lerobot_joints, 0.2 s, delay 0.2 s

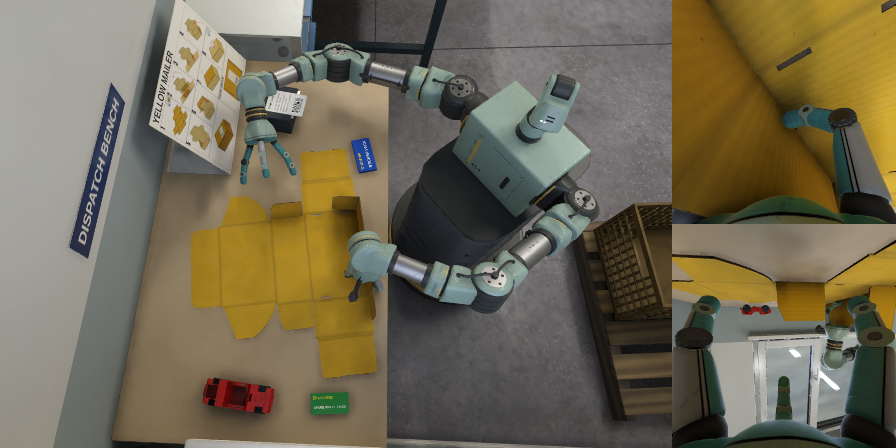R joints 81 63 -66 63 -66 88 26, 599 -372 94, 40 82 -41, -69 56 45, 142, tips 0 -82 147, 71 41 147, -71 41 147. L joints 106 7 -102 70 -104 109 -4, 539 4 8, -7 2 -100, 87 -50 -7, 5, tips 0 7 132, 15 -9 128, 3 -8 131. Torso joints 132. Base. Camera 816 203 1278, -22 -27 -94, -80 61 1
{"right_j1.pos": 80.9, "right_j2.pos": 62.8, "right_j3.pos": -66.0, "right_j4.pos": 63.5, "right_j5.pos": -66.4, "right_j6.pos": 87.6, "right_j7.pos": 25.9, "right_grip.pos": 100, "right_thumb_x.pos": 0.0, "right_thumb_y.pos": -82.2, "right_thumb_z.pos": 146.9, "right_index_x.pos": 71.2, "right_index_y.pos": 40.8, "right_index_z.pos": 146.6, "right_middle_x.pos": -71.3, "right_middle_y.pos": 41.0, "right_middle_z.pos": 146.6, "left_j1.pos": 106.0, "left_j2.pos": 6.6, "left_j3.pos": -101.7, "left_j4.pos": 69.7, "left_j5.pos": -103.9, "left_j6.pos": 109.0, "left_j7.pos": -3.9, "left_grip.pos": 4, "left_thumb_x.pos": 0.0, "left_thumb_y.pos": 6.9, "left_thumb_z.pos": 132.0, "left_index_x.pos": 14.6, "left_index_y.pos": -8.7, "left_index_z.pos": 128.4, "left_middle_x.pos": 2.5, "left_middle_y.pos": -7.5, "left_middle_z.pos": 130.6, "t1.pos": 132.5, "forward.pos": 0.0, "left.pos": 0.0, "turn_left.pos": 0.0}

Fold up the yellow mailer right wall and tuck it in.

{"right_j1.pos": 79.0, "right_j2.pos": 62.9, "right_j3.pos": -65.8, "right_j4.pos": 63.8, "right_j5.pos": -65.5, "right_j6.pos": 86.5, "right_j7.pos": 24.9, "right_grip.pos": 100, "right_thumb_x.pos": 0.0, "right_thumb_y.pos": -82.3, "right_thumb_z.pos": 146.8, "right_index_x.pos": 70.5, "right_index_y.pos": 40.7, "right_index_z.pos": 146.4, "right_middle_x.pos": -72.1, "right_middle_y.pos": 41.3, "right_middle_z.pos": 146.2, "left_j1.pos": 106.0, "left_j2.pos": 6.9, "left_j3.pos": -101.1, "left_j4.pos": 67.1, "left_j5.pos": -101.8, "left_j6.pos": 110.3, "left_j7.pos": -7.3, "left_grip.pos": 3, "left_thumb_x.pos": 0.0, "left_thumb_y.pos": -6.9, "left_thumb_z.pos": 121.4, "left_index_x.pos": 6.6, "left_index_y.pos": -4.3, "left_index_z.pos": 122.7, "left_middle_x.pos": 13.3, "left_middle_y.pos": 8.0, "left_middle_z.pos": 116.2, "t1.pos": 132.1, "forward.pos": -0.1, "left.pos": 0.1, "turn_left.pos": 0.0}
